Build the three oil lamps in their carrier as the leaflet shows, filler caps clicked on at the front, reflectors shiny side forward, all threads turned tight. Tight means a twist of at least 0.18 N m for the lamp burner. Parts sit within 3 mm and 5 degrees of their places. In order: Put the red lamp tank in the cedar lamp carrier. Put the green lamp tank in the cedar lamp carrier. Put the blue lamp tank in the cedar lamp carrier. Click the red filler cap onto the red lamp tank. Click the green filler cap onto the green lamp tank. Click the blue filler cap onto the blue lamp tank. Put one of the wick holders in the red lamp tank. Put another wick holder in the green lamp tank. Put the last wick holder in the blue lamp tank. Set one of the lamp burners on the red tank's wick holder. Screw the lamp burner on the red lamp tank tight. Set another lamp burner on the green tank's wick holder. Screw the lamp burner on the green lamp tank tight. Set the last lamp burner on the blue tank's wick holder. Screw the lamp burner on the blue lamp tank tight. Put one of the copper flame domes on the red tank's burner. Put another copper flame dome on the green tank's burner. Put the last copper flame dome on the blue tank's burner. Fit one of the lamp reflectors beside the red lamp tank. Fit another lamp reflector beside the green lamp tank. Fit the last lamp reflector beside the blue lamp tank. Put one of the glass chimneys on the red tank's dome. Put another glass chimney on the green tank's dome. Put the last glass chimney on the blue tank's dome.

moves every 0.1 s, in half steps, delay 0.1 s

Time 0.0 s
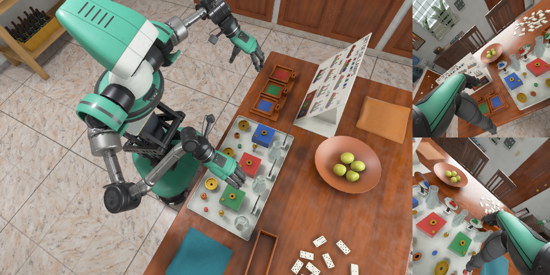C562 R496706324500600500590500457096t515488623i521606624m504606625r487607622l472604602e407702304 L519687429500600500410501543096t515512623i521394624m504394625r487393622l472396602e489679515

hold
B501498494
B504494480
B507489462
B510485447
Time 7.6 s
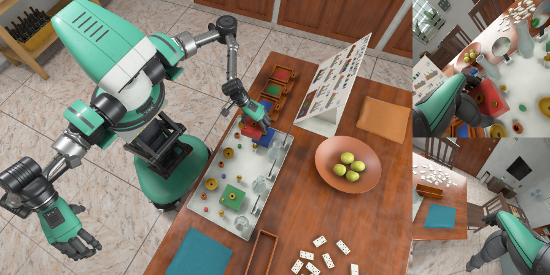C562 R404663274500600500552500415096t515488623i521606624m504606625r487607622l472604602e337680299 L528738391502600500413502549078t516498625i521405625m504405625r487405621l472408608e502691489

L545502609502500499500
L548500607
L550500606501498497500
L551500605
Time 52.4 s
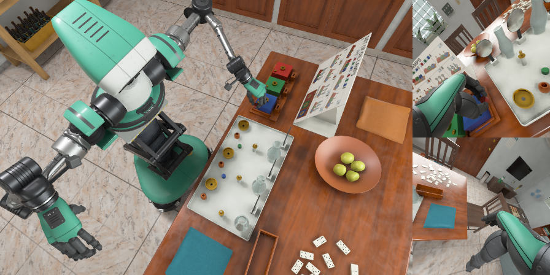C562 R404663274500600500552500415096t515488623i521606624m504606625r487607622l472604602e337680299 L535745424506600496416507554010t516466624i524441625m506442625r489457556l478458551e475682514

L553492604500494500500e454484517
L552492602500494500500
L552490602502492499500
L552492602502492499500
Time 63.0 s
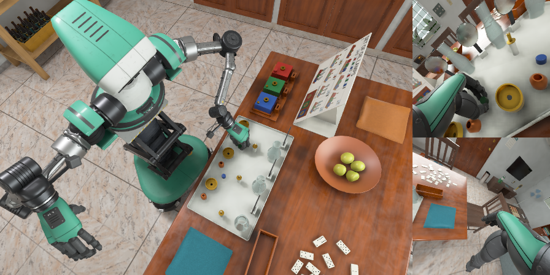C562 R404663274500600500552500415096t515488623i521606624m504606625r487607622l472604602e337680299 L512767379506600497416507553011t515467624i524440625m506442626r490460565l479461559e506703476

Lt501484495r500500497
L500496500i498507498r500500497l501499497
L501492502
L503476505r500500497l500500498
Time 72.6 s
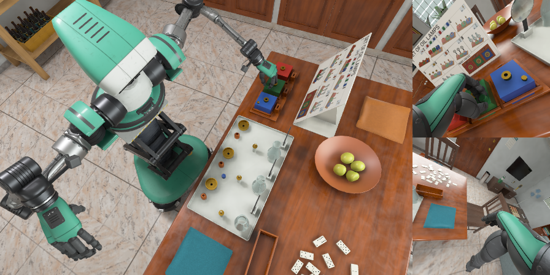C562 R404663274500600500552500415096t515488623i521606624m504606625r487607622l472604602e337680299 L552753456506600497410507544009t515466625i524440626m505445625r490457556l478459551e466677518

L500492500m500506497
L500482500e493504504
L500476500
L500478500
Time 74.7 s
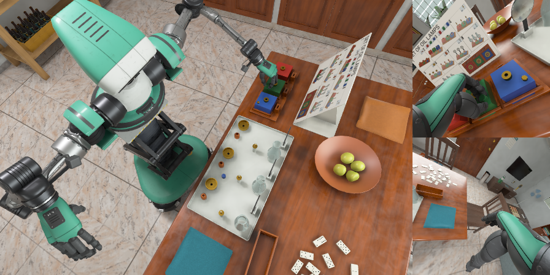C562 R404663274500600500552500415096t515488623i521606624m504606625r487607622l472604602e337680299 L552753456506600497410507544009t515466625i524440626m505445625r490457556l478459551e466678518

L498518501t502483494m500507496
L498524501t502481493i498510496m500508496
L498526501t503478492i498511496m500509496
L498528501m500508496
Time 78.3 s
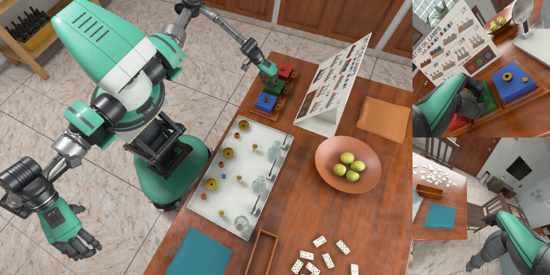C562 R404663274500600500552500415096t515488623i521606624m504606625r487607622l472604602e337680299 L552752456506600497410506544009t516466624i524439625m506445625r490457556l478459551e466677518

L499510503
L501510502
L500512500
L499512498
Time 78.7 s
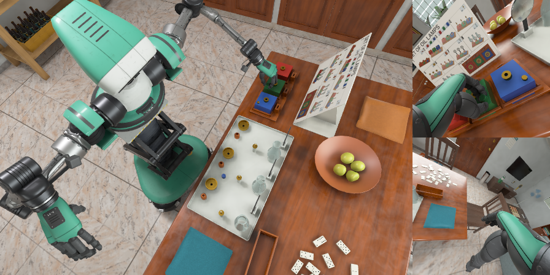C562 R404663274500600500552500415096t515488623i521606624m504606625r487607622l472604602e337680299 L552753456506600497410507544009t515466625i524440625m506445625r490457556l478459551e466677518

L497518499t500483494i498509498m499507496e503510501
L498522501t501481493i498509497m499508496
L498526501t501478492i498510497m500509496
Lt502478492m500508497
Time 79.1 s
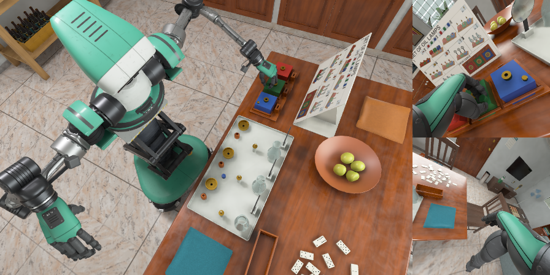C562 R403663274501600500552499415096t515488623i521606624m504606625r487607622l472604602e337679299 L552754456507600496410508543009t515466624i524440625m505445624r490457556l478459551e466678518

L498528501
hold
hold
L498518501
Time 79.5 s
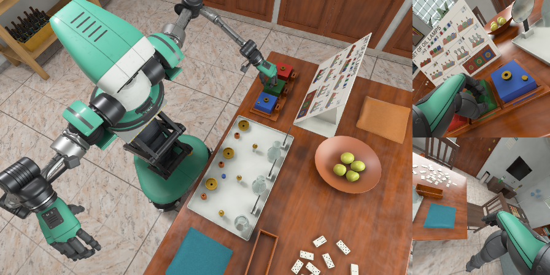C562 R403663274501600500552499415096t515488623i521606624m504606625r487607622l472604602e337680299 L552754456508600496410509543008t515466624i524440625m506446624r490457556l478459551e466678518

L498508501
L498504501
L500500500
hold
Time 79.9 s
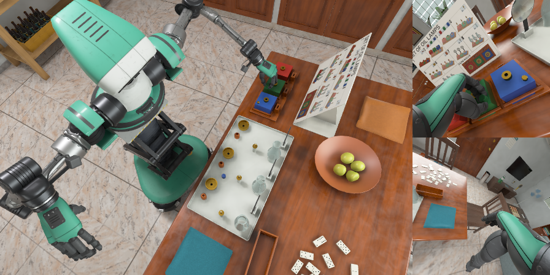C562 R404663274500600500552500415096t515488623i521606624m504606625r487607622l472604602e337680299 L552753456506600497410507543008t515466624i524440625m506445625r490457556l478459551e466678518

L499500498
Lt502481493m500507496
L500500500t501485495i498508497m500505497
hold
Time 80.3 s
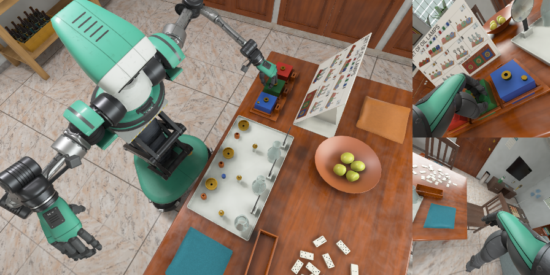C562 R404663274500600500552500415096t515488623i521606624m504606625r487607622l472604602e337680299 L552753456506600497410507544009t515466624i524439625m506445625r490457556l478459551e466678518

hold
L500490500m500506497
L500482500
L500476500
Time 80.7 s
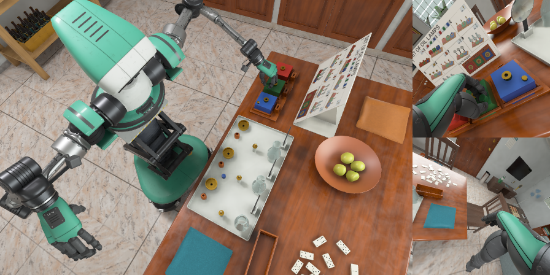C562 R404663274500600500552500415096t515488623i521606624m504606625r487607622l472604602e337680299 L552752456506600497410506544009t515466624i524439625m506445625r490457556l478459551e466678518

L500478500
L500486500
hold
hold
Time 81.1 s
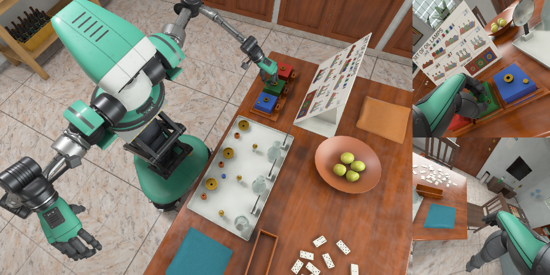C562 R404663274500600500552500415096t515488623i521606624m504606625r487607622l472604602e337680299 L552749456506600497410506544009t515466624i524439625m506445625r490457556l478459551e465677519

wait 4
L500506500
L500514500
L500516500
L500512500
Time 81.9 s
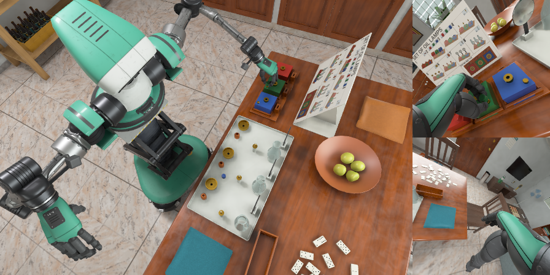C562 R404663274500600500552500415096t515488623i521606624m504606625r487607622l472604602e337680299 L552751456506600497410506544009t515466624i524439625m506445625r490457556l478459551e465677518

L498508501
L498508501
L500510500
L500512500
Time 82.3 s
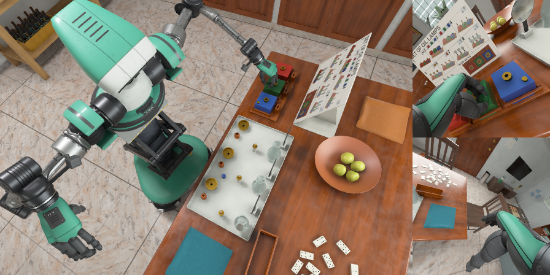C562 R404663274500600500552500415096t515488623i521606624m504606625r487607622l472604602e337680299 L552753456506600497410506544009t515466624i524439625m506445625r490457556l478459551e466677518

L500512500
L500512500
L498518501t502483494i498509497m500507497
L498524501t502481493i498510497m500508496
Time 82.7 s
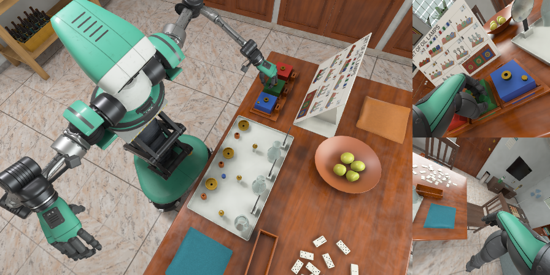C562 R404663274501600500552499415096t515488623i521606624m504606625r487607622l472604602e337680299 L552753456506600497410507543009t515466624i524440625m506445624r490457556l478459551e466678518

L498526501t502478492i498511497
L498528501
hold
hold
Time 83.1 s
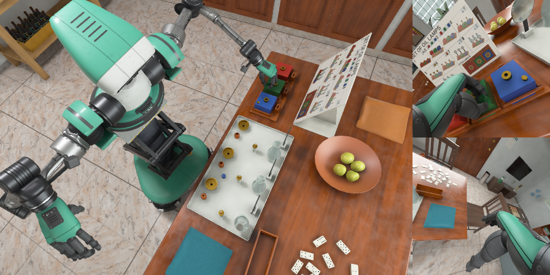C562 R403663274501600500552499415096t515488623i521606624m504606625r487607622l472604602e337680299 L552754456508600496410509543009t515466624i524440625m506445624r490457556l478459551e466678518

hold
L498518501
L498510501
L500504500
L500500500
hold
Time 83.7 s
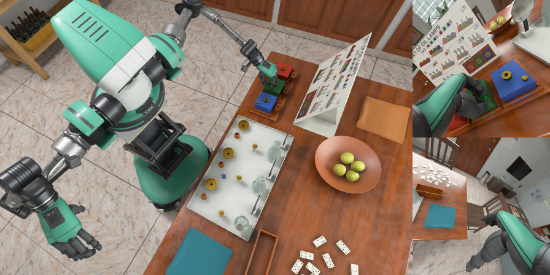C562 R404663274500600500552500415096t515488623i521606624m504606625r487607622l472604602e337680299 L552753456506600497410507543008t515466624i525440625m506445624r490457556l478459551e466677518

hold
Lt502481493i497510497m500507497
Lt502479492i497511496m500508496
Lt502481493i498510496m500507496
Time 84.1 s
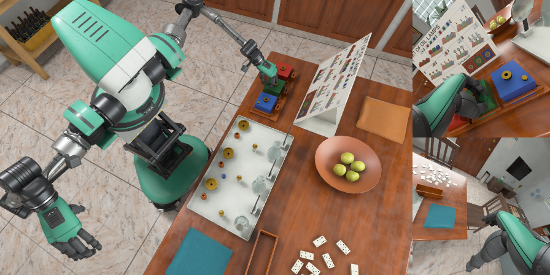C562 R404663274500600500552499415096t515488623i521606624m504606625r487607622l472604602e337680299 L552753456506600497410507544009t515466624i524440626m506445625r490457556l478459551e466677518

Lt501483494i498509497m499506497
hold
Lt501482494i498510497
L500498500t502479492i498512496m500508496
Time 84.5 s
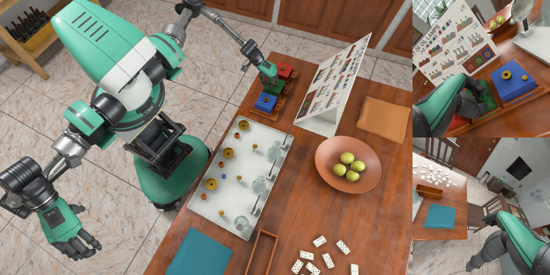C562 R404663274500600500552500415096t515488623i521606624m504606625r487607622l472604602e337680299 L552753456506600497410507544009t515466624i524439626m505445624r490457556l478459551e466677518

L500492500t501485495i498509497m500505498
L500484500
L500478500e492504503
L500478500
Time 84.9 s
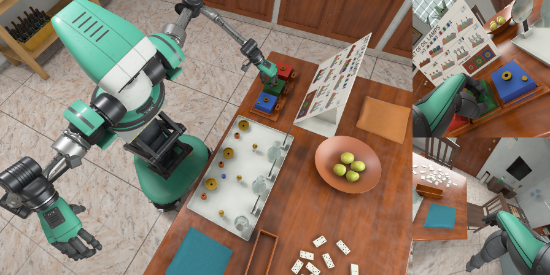C562 R404663274500600500552500415096t515488623i521606624m504606625r487607622l472604602e337680299 L552751456506600497410506544009t515466624i524439626m505445625r490457556l478459551e465677518

L500486500
hold
L500498500
hold
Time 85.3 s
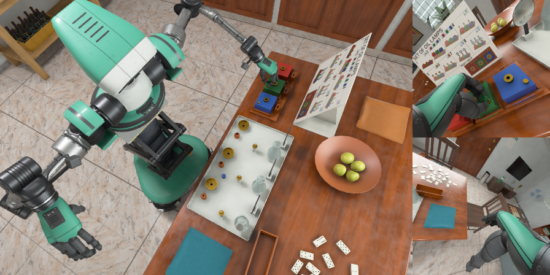C562 R404663274500600500552500415096t515488623i521606624m504606625r487607622l472604602e337680299 L552749456506600497410506544009t515466624i524439626m505445625r490457556l478459551e465677519

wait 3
L498508501499500498500
L498514501498500497500
L498514501
L500510500499500498500
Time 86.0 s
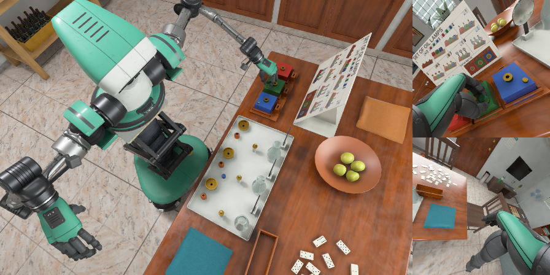C562 R404663274500600500552500415096t515488623i521606624m504606625r487607622l472604602e337680299 L552751456507600496410508543009t515466624i524439626m505445625r490457556l478459551e464677519

L500510500
L500510500
L500508500
L500506500t500486495
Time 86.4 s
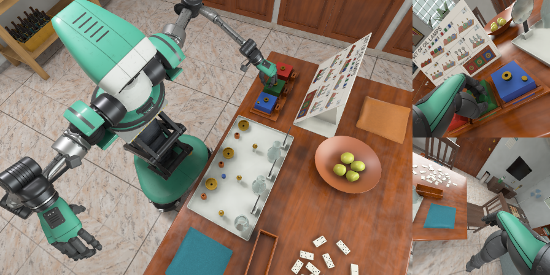C562 R404663274500600500552500415096t515488623i521606624m504606625r487607622l472604602e337680299 L552753456508600496410509543009t515466624i524439626m505445625r490457556l478459551e465678518

hold
hold
hold
Lt500493498i499505499m500503499
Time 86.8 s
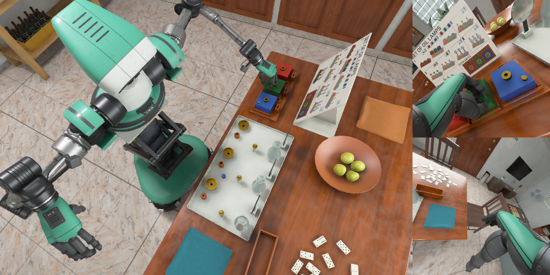C562 R404663274500600500552500415096t515488623i521606624m504606625r487607622l472604602e337680299 L552753456508600496410509544009t515466624i524439626m505445625r490457556l478459551e465678518

Lt501500500i500500501m500501500
Lt500501500i500499500m500499500
Lt500501500i500498500m500498500
Lt500501499i500498499m500497499
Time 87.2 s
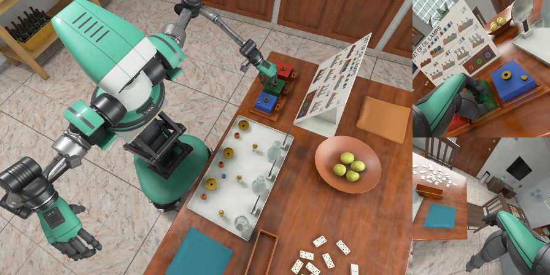C562 R404663274500600500552500415096t515488623i521606624m504606625r487607622l472604602e337680299 L552753456508600496410509543012t515468625i524438626m505444625r490457556l478459551e465678518

L500500500t500502500i500497500m500497500
Lt500505500i500495499m500492500r500502504l500501503
Lt500504501i499497500r500501504
Lt500502500i499500499m501495500r500502507l501502506
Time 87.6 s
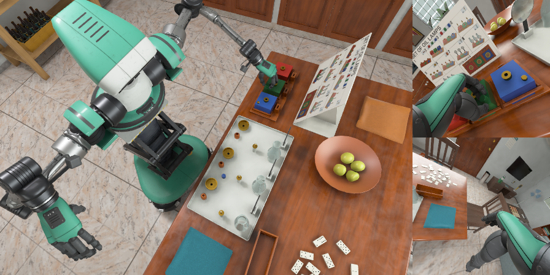C562 R404663274500600500552500415096t515488623i521606624m504606625r487607622l472604602e337680299 L552753456508600496410509543021t515471624i524434625m505437625r490458558l478459552e465678518

Li500501500r500500504l501501503
Li500501500r500500503
Lr500500502l500500502
L500498500r500500502l500500503
Lr500500502l500500502
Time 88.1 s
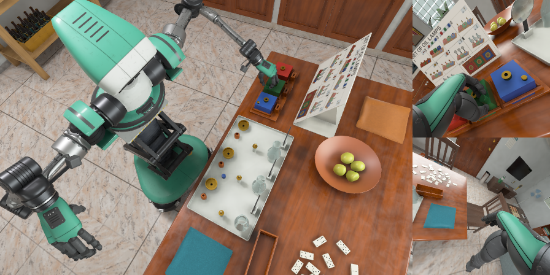C562 R404663274500600500552500415096t515488623i521606624m504606625r487607622l472604602e337680299 L552753456508600496410509544023t515472624i524434625m506434625r490459563l478461557e465678518

L500496500l501500502
L500496500r500501501
L500496500
L500496500r500501501
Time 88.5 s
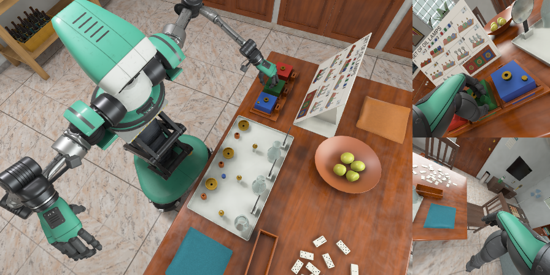C562 R404663274500600500552500415096t515488623i521606624m504606625r487607622l472604602e337680299 L552753456508600496410508543023t515472624i524434625m506434625r490459565l479461560e465678518

L500496500
hold
hold
hold
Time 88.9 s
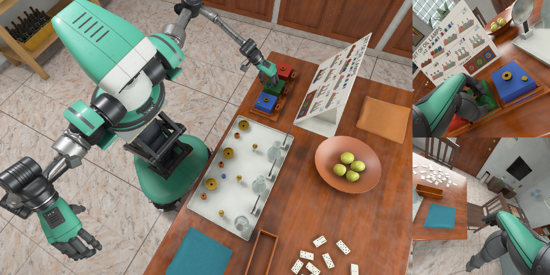C562 R404663274500600500552500415096t515488623i521606624m504606625r487607622l472604602e337680299 L552752456508600496410509544023t515472624i524434625m506434625r490460566l479461560e465678518

Lt500495500i500505500m500504500
L500498500
Li500505500m500504500
Lt500496500i500506500m500504500
Lt500501500i500501500m500504501
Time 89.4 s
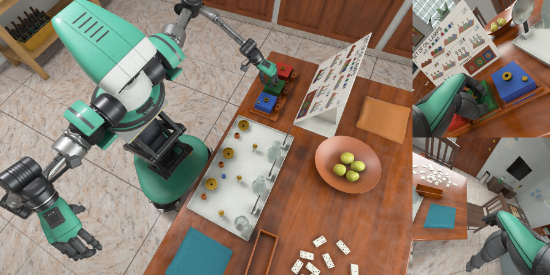C562 R404663274500600500552500415096t515488623i521606624m504606625r487607622l472604602e337680299 L552752456508600496410509544015t515468625i524438626m506439625r490460566l479461560e465678518

Lm500504501
Lm500505500
Lt500498499i499503499m500501499
Lt501491498i499506499m500503498r500500499l500500499
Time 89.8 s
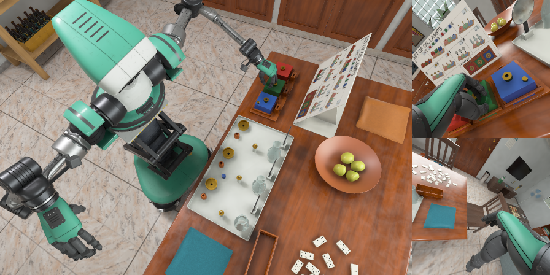C562 R404663274500600500552500415096t515488623i521606624m504606625r487607622l472604602e337680299 L552752456508600496410509543013t515469624i524439626m506443626r490460566l479461560e465678518

Lt501488497i499507498m500504497r500500497l500500497
Lt501487497i499507498m499506498l501500497
Lt502486496i499508497m499507497r500500497
Lt502485495i498509497r500500497l501499497
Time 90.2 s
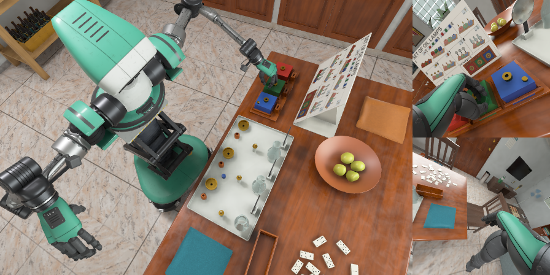C562 R404663274500600500552500415096t515488623i521606624m504606625r487607622l472604602e337680299 L552752456508600496410509544010t514467624i524440626m506444625r490460563l479461557e465678518

hold
Lm500504498r500500497l500500498
Lr500499497l500500498
hold
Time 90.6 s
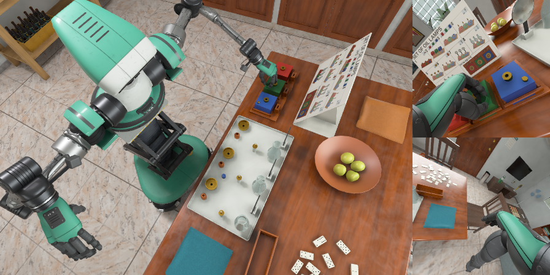C562 R404663274500600500552500415096t515488623i521606624m504606625r487607622l472604602e337680299 L552752456508600496410509543009t514466624i524440626m506445625r490460559l479460554e465677518

Lr500499498l500499498
hold
L500502500
L500508500t502487496r500499498l500499499
L500512500
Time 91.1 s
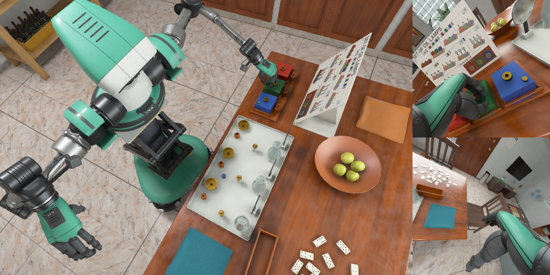C562 R404663274500600500552500415096t515488623i521606624m504606625r487607622l472604602e337680299 L552752456508600496410509543009t514466624i524440626m506445624r490459557l478459552e465678518

L498518501t502484495i498511496m500505498r500499499l500499499
L498520501t503482494i498512496m500506498r499499499
L500520500t503480493i498513495m500507497
hold
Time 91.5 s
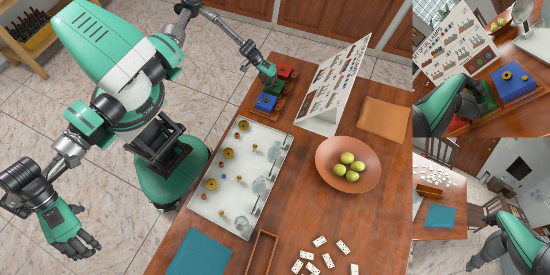C562 R404663274501600500552499415096t515488623i521606624m504606625r487607622l472604602e337680299 L552753456509600496410510543009t514466624i524440626m506445624r490458556l478458551e465678518

Lm500506497r500499500
L497516499m500505498
hold
hold
L497506499
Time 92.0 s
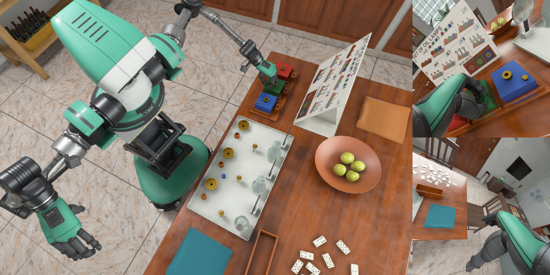C562 R404663274501600500552499415096t515488623i521606624m504606625r487607622l472604602e337680299 L552753456509600496410510543008t514466624i525440625m506446624r490457556l478458551e465678518

L497496499
L499492498
L499488498
Lt504483494i497512496m500502499
